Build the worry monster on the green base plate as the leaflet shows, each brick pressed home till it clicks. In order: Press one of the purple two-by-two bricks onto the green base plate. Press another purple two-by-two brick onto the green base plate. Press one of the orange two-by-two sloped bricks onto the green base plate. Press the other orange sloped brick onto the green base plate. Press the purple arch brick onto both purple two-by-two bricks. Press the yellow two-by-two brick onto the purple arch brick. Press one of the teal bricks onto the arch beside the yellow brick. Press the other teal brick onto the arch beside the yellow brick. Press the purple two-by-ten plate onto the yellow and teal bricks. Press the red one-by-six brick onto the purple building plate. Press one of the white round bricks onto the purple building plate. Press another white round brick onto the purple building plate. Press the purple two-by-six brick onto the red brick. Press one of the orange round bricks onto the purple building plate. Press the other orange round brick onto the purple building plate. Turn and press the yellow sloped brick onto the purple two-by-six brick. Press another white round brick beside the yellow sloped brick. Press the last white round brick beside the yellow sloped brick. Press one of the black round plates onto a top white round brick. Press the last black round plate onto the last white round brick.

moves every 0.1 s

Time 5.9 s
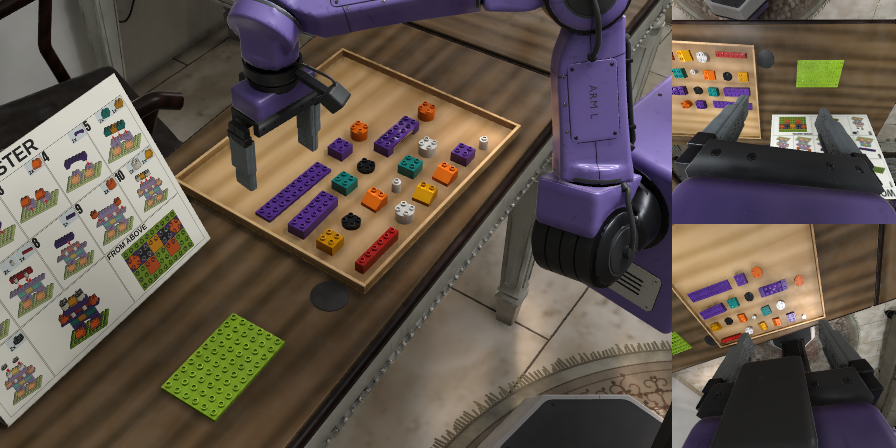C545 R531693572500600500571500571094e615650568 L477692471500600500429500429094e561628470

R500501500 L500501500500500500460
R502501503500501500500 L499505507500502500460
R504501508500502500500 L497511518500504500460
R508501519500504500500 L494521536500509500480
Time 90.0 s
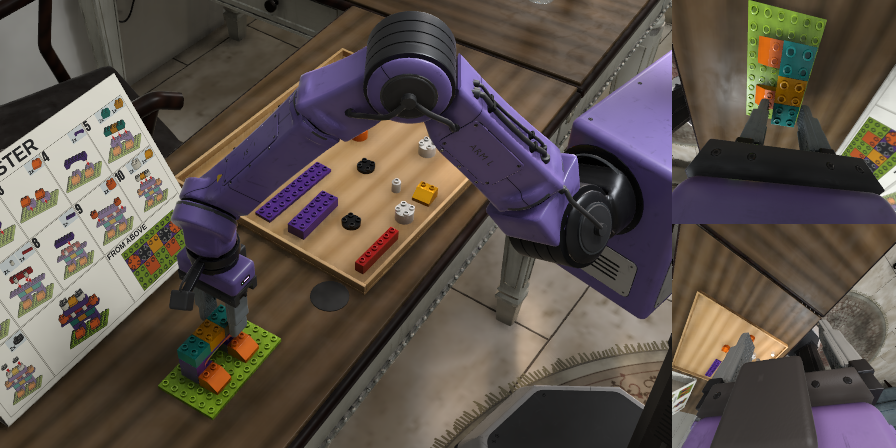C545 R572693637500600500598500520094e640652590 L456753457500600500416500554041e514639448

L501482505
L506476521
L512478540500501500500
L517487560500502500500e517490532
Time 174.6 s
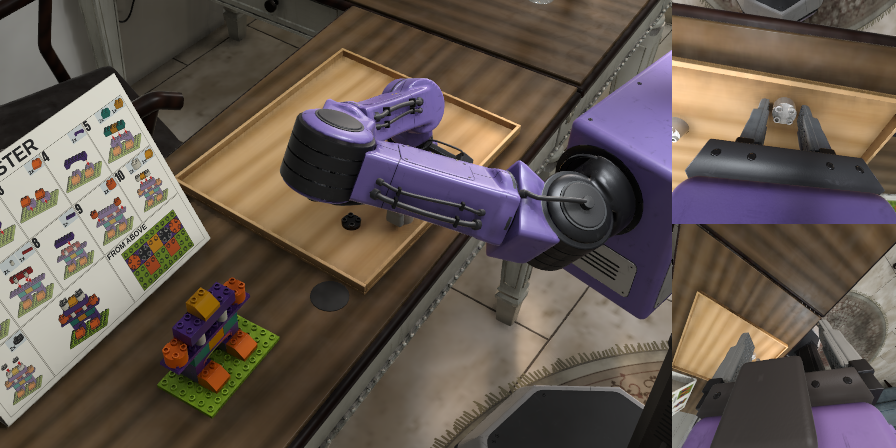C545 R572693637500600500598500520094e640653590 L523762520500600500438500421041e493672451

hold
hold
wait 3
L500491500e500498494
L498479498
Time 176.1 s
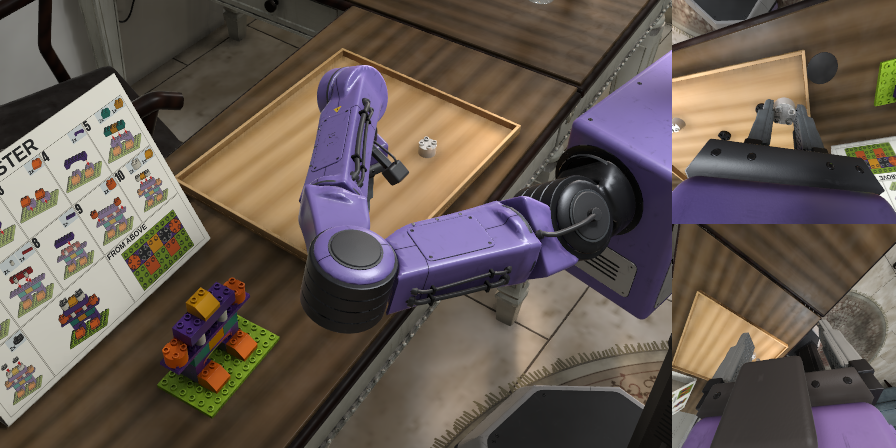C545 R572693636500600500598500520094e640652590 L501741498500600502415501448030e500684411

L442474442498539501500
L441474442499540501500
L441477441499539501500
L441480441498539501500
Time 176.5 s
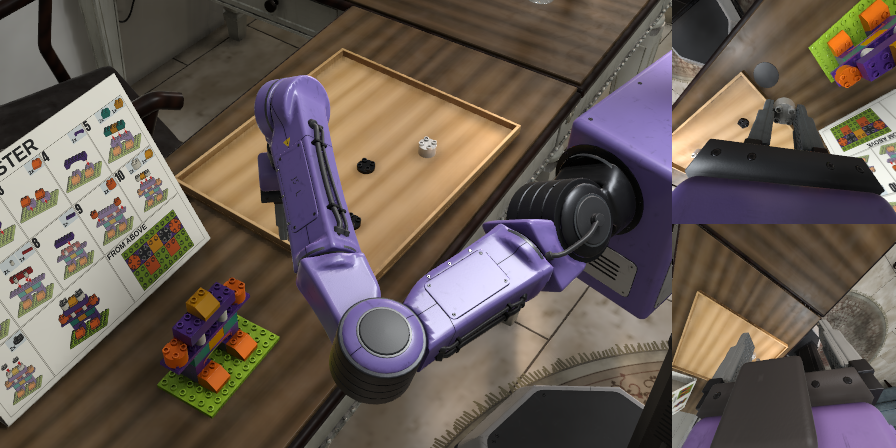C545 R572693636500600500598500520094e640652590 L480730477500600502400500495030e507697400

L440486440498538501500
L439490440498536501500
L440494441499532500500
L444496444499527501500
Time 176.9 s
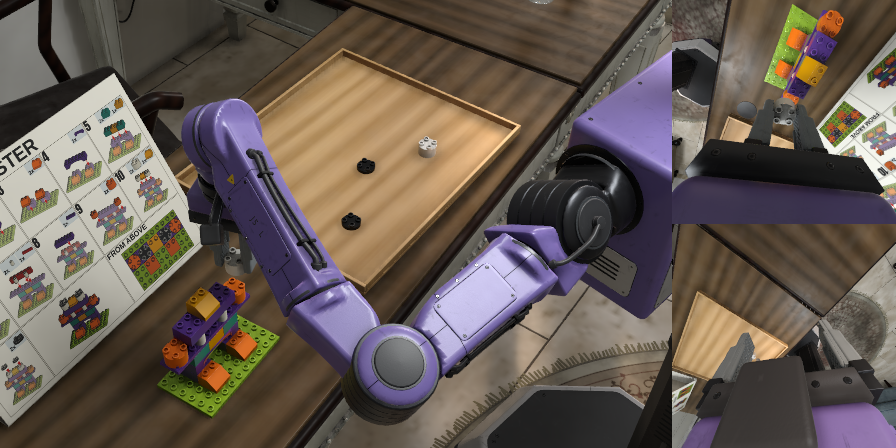C545 R572693637500600500598500520094e641652590 L460726458501600501407500536030e510703397

L454501453499520501500
L465506464499514501500
L479510479499508501500e500499500
L489512490e501500499
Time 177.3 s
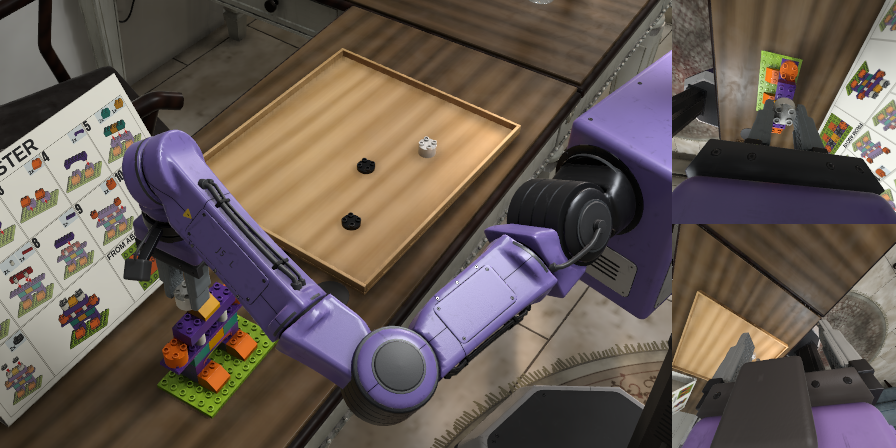C545 R572693636500600500598500520094e641652590 L448726445501600501415500552030e509703397

L496511497e502500498
hold
L500504500
hold
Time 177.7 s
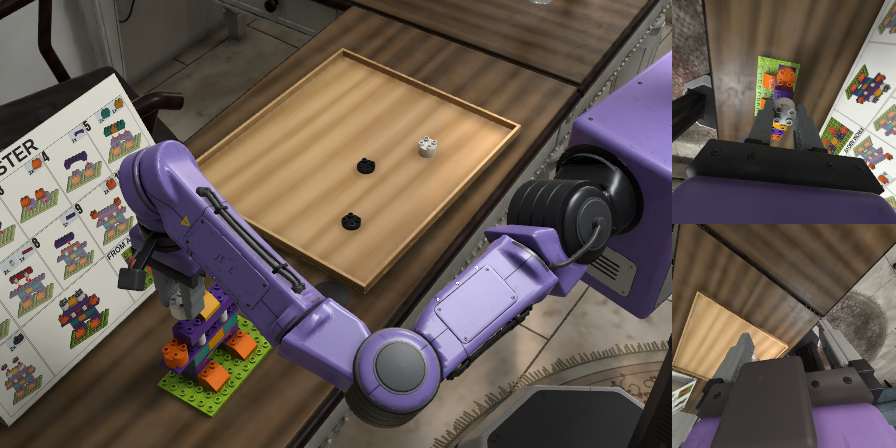C545 R572693637500600500598500520094e641652590 L446729444500600500416500554030e510704397

hold
hold
hold
L502506499503500501500
L503511498506500501500
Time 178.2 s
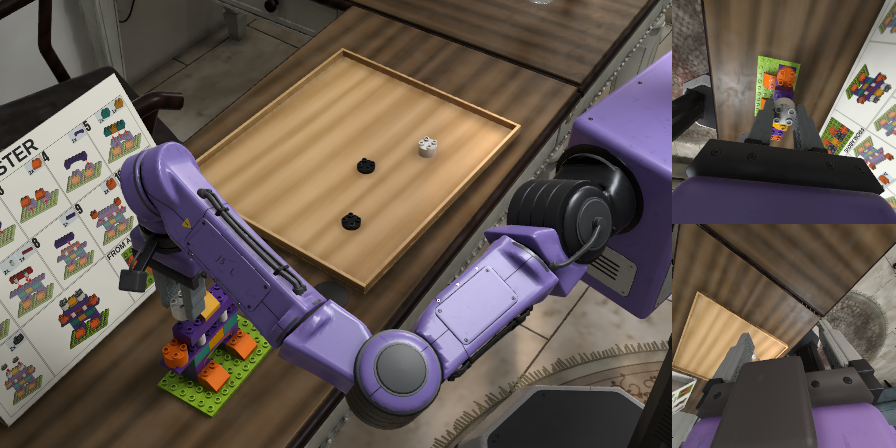C545 R572693637500600500598500520094e641652590 L447730444499600501416499554030e510704397

L503516498508500502500e511517493
L502517498509500502500e512517493
L501514499
L500510500
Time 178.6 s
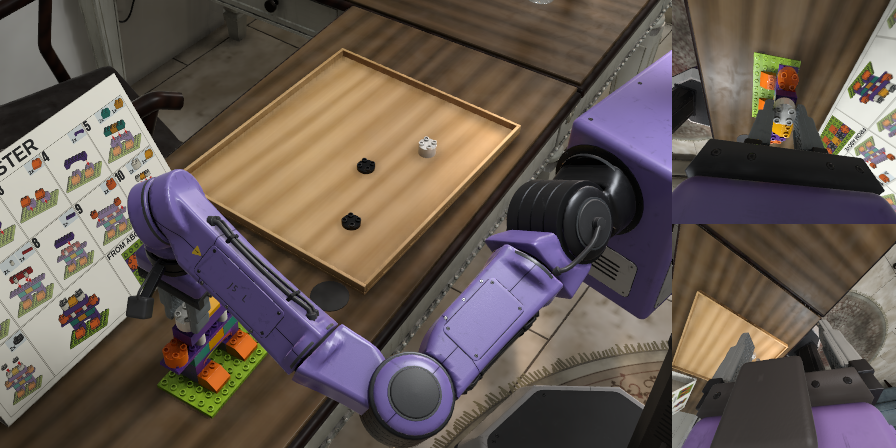C545 R572693636500600500598500520094e640652590 L447735443498599510416492553030e514710395

L499506502
L499504504
L499503504494500499500
L500503503489500498500
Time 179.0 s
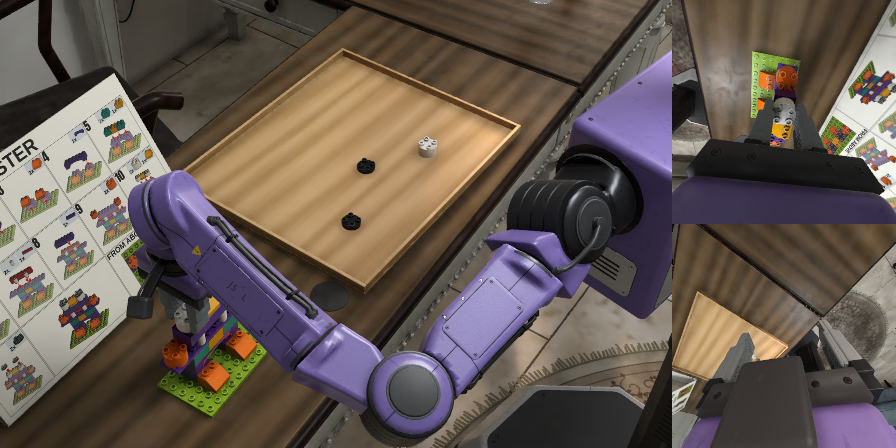C545 R572693636500600500598500520094e641652590 L447736444498600508416494554030e514710395

L500506502489500498500
L500508501
L500510501
L500512500
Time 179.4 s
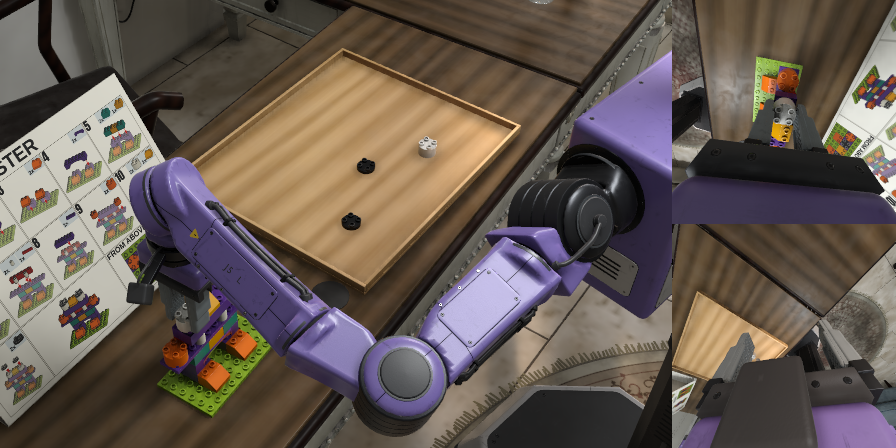C545 R572693637500600500598500520094e640652590 L447737444499600499416499554030e512706396

L500511500501500499500
hold
hold
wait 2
L500506500
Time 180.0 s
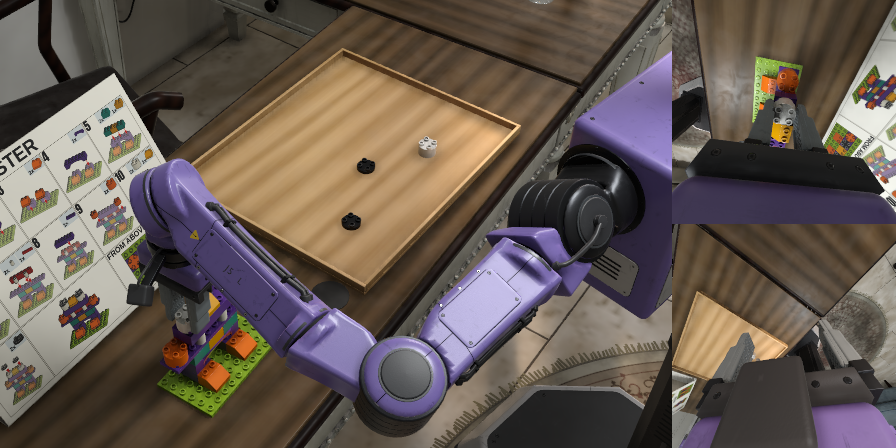C545 R573693637500600500598500520094e641652590 L447737444499600500416499554030e512706396

L500503500
L500502500
L500502500500500499511
hold
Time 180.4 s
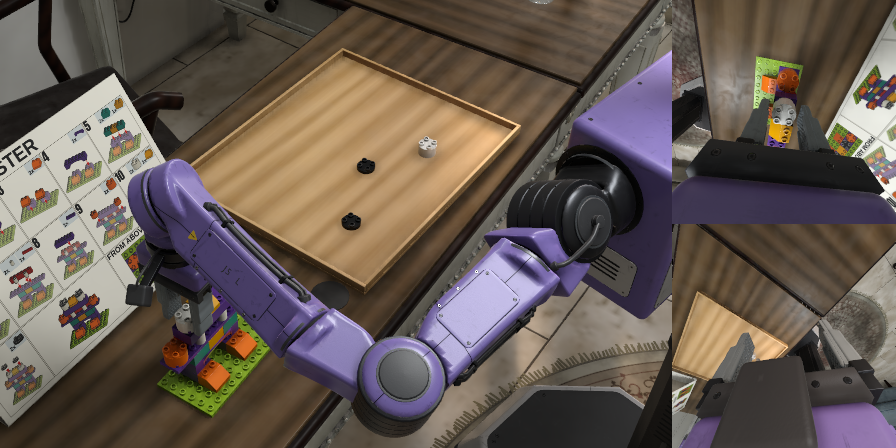C545 R572693637500600500598500520094e641652590 L447737444500600500416500554041e511706396

hold
hold
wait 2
L501490502
L505480507
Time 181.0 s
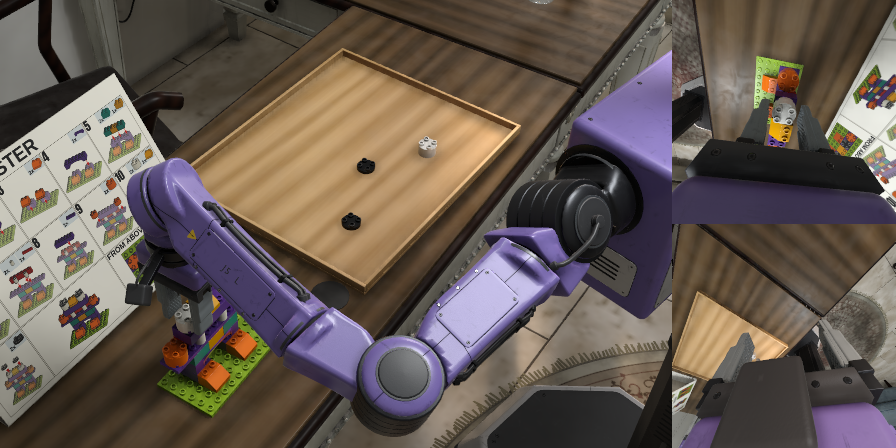C545 R572693636500600500598500520094e641652590 L447736444500600500416500554041e511706396

L517475523
L531480541
L543488556500501500500
L550496565
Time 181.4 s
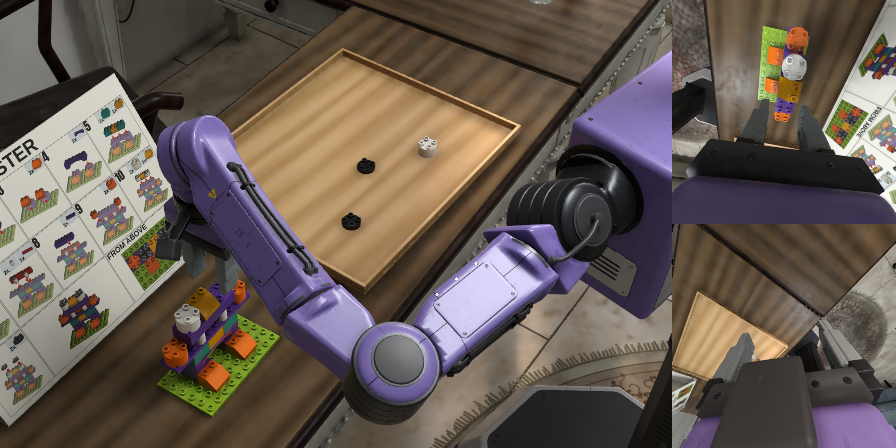C545 R572693637500600500598500520094e640652590 L457729457499600499416500554041e510701397

L553502568
L554507570501502499500
L554512569
L554516569501502499500
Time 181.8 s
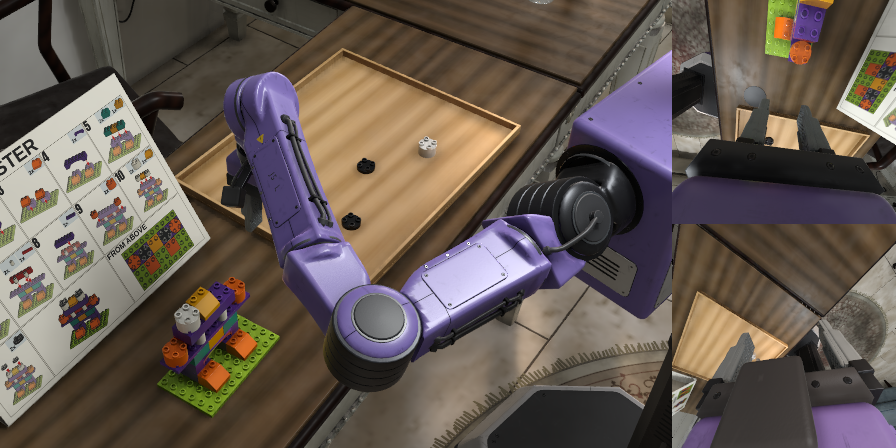C545 R572693636500600500598500520094e640652590 L472730477499600499417500555041e504693402

L554519569
L553520569501502499500
L553520569
L553520569501502499500
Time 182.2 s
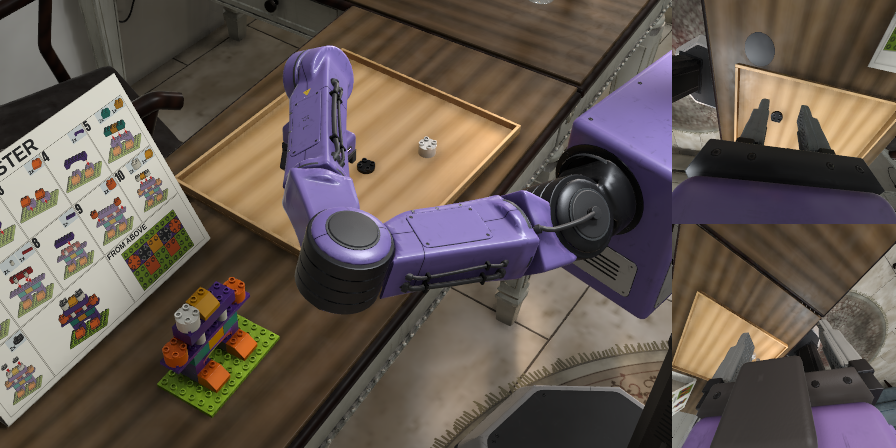C545 R572693637500600500598500520094e641652590 L491737503500600499418500557041e497679417

L553519569501502500500e487467572
L554519569502502500500e492475577
L554520569502502500500e498481580
L554520570502502499500e504486582
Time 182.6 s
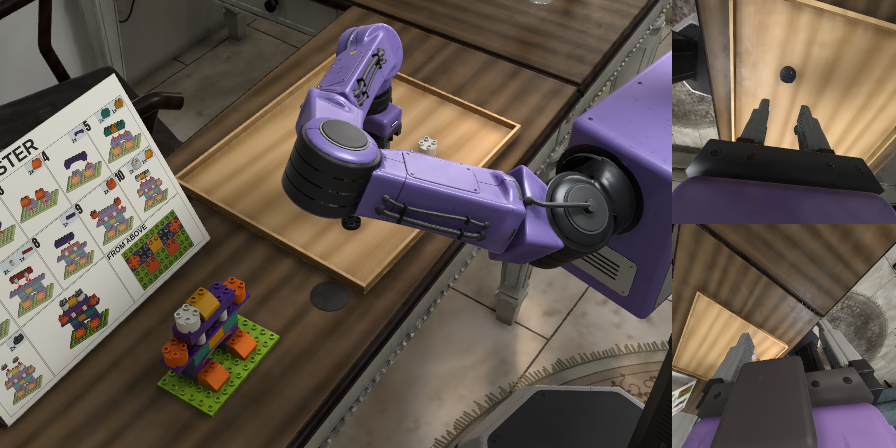C545 R572693637500600500598500520094e641652590 L509743525499600499419500559041e494669443

L553520570e511491583
L553519570e517497581
L552519567502501500500e522503577
L549519563e526507570
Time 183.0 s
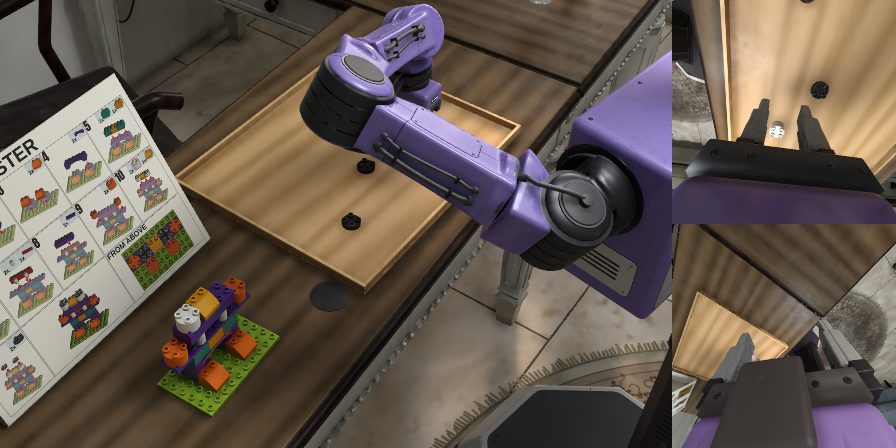C545 R572693637500600500598500520094e641652590 L524748545500600498419501559041e499667470

L541518552502502500500e524510556
L530518540
L518517524
L507515512
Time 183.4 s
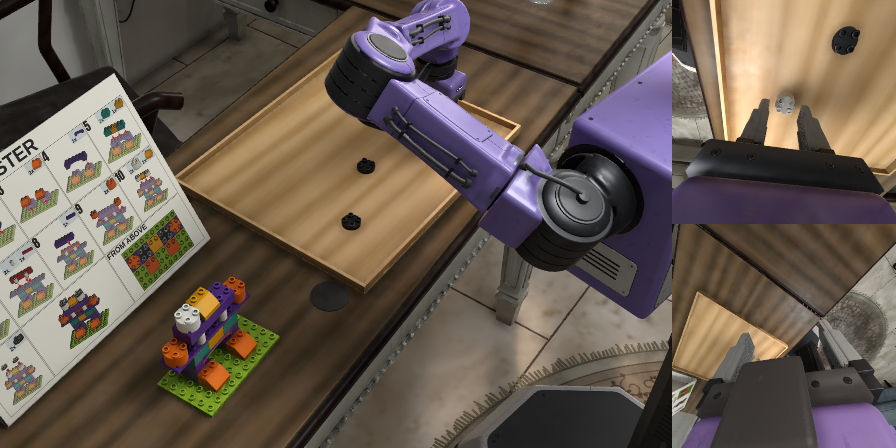C545 R572694637500600500598500520094e640652590 L535753560500600499420500561041e506671487

L502512504
L499508501
hold
hold
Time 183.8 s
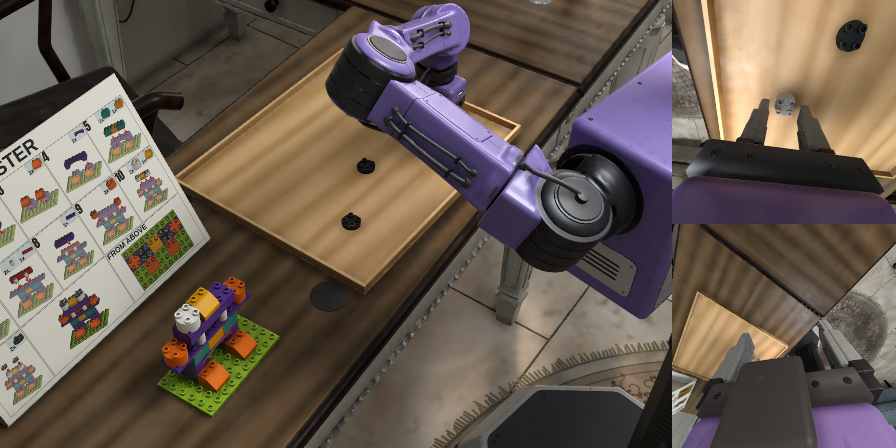C545 R572693637500600500598500520094e640652590 L536757561500600500420500561041e506672488

hold
L500508501
L499515501
L499519501
L499518500500499500500
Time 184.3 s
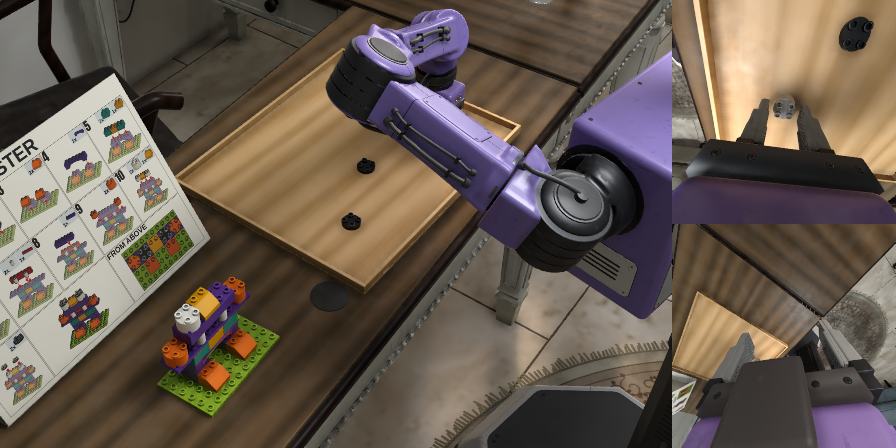C545 R572693637500600500598500520094e640652590 L536760561500600500420500561041e506674489

hold
L500506500500499500460
hold
hold
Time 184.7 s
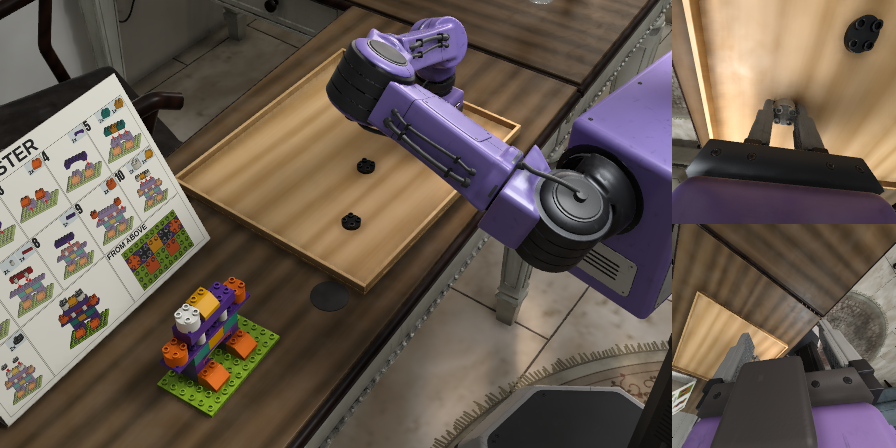C545 R572693637500600500598500520094e640652590 L535763561500600500420500560030e506675490

hold
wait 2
L500491500
L498480498e497491492
L491468488
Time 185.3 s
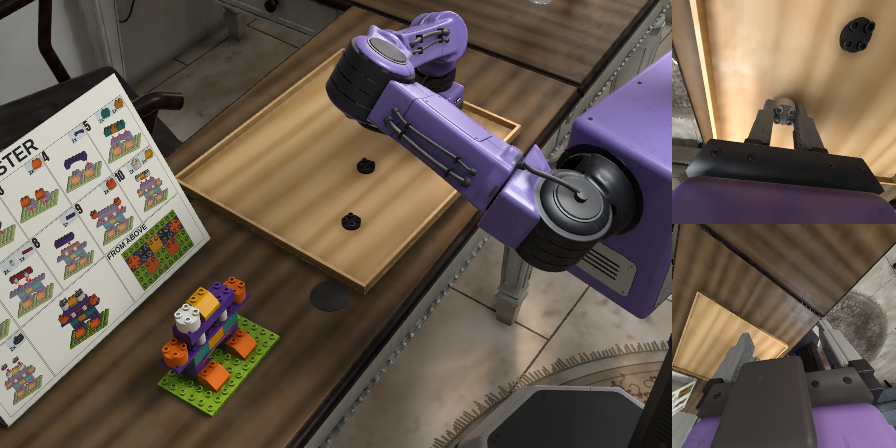C545 R572694637500600500598500520094e640652590 L535759561500600500420500560030e506674489

L480464474
L468468458
L459475446e476485437
L453481439499499499500e476493429
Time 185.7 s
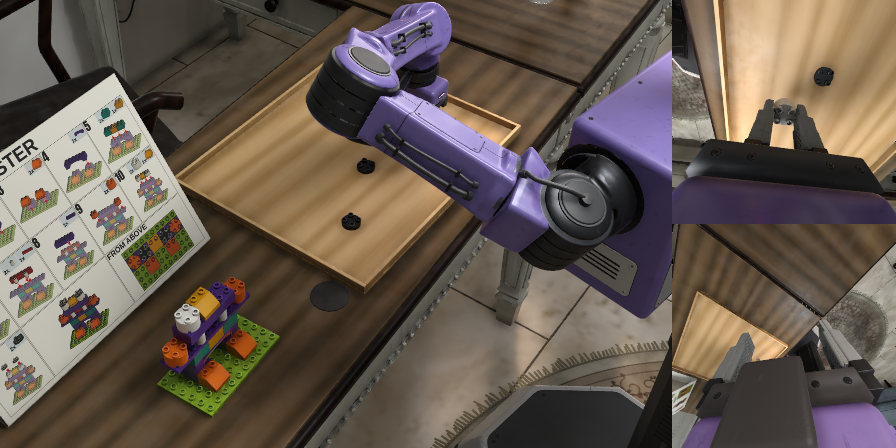C545 R572694637500600500598500520094e641652590 L525748547500600501420499560030e500668475

L451484437e479499424
L451484437499498500500e485502423
L451485436e491506423
L451485436499498501500e497511423
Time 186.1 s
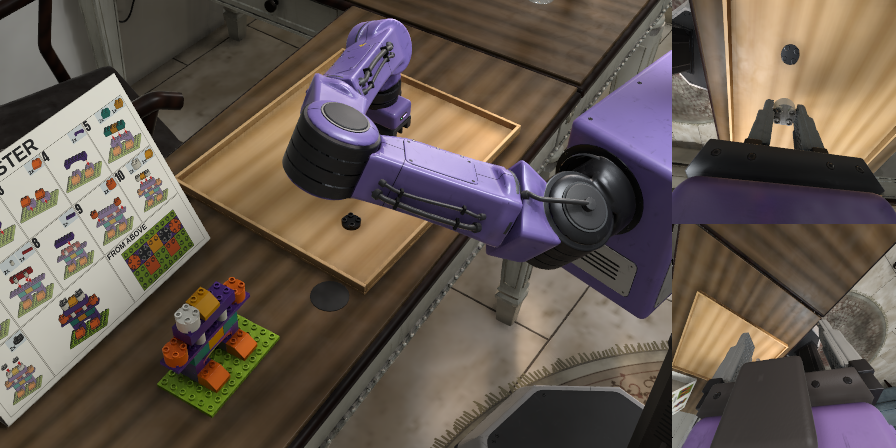C545 R572693637500600500598500520094e640652590 L509742527500600501419499558030e494668449

L451485436499498500500e502517425
L451485436499498500500e507523429
L451485436498498500500
L451486436498498500500
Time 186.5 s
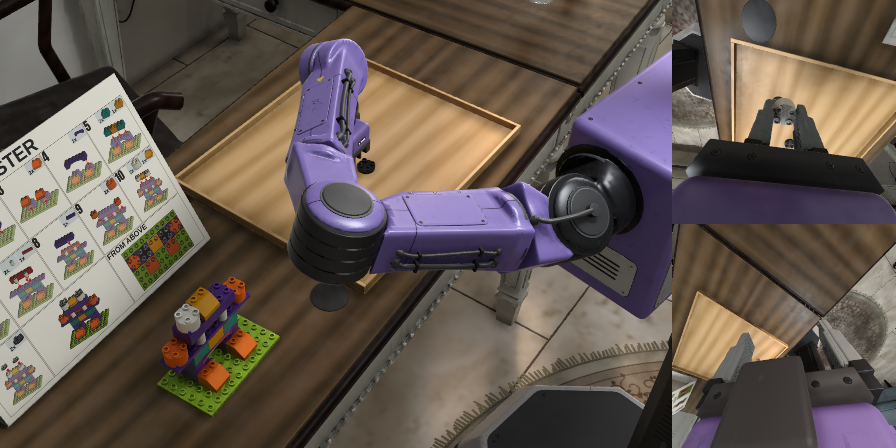C545 R572693636500600500598500520094e640652590 L493737506500600501418500557030e495675424

L451485436
L451485436499498500500
L451485436
L451486436
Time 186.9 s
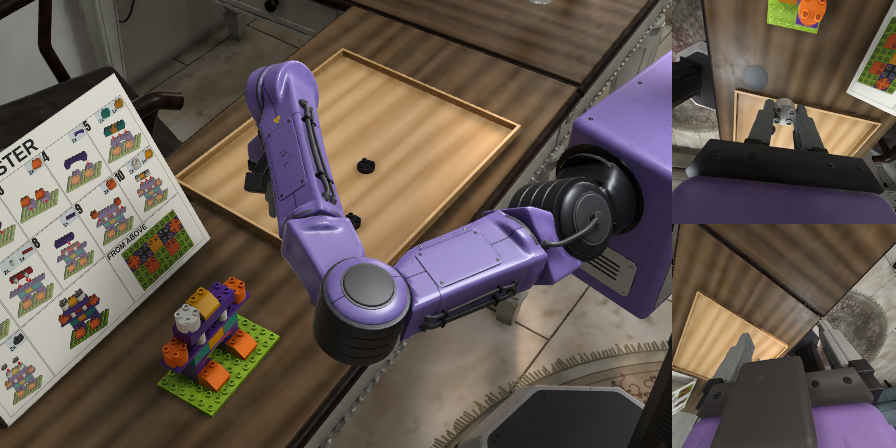C545 R572693636500600500598500520094e640652590 L477731485501600501416500555030e502687407

L451486437498499501500
L453486439
L456488443498498501500
L464494452499499500500
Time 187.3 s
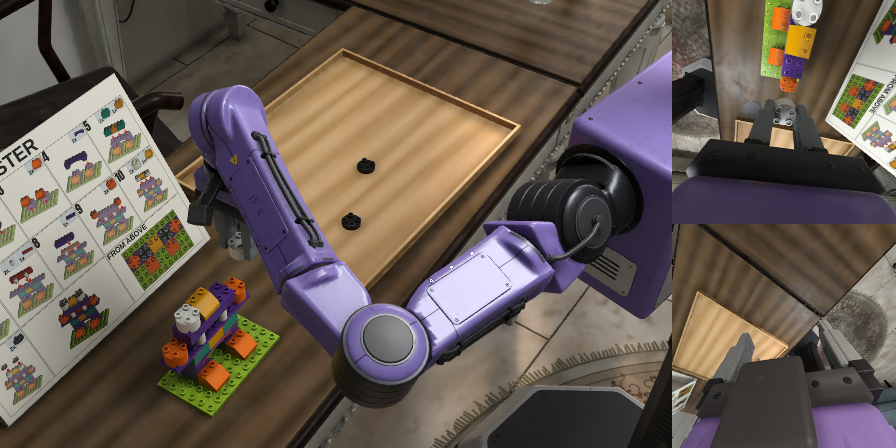C545 R572693637500600500598500520094e641652590 L463727468500600501416500554030e507697400

L472500464
L483506478
L491510489
L497510497
